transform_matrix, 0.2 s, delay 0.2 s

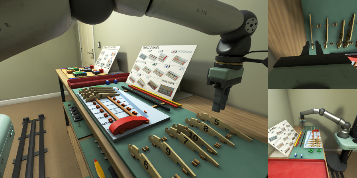R 691 -265 80, 0 0 -100, -100 -1 0, 21. Camera 265 -420 250, 54 78 -30, 82 -57 1
matrix: 0.008 -1.000 -0.002 0.691 -1.000 -0.008 0.001 -0.265 -0.001 0.002 -1.000 0.080; gripper: 0.021

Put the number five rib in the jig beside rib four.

matrix: -0.004 -1.000 0.004 0.693 -1.000 0.004 0.000 -0.268 0.000 -0.004 -1.000 0.067
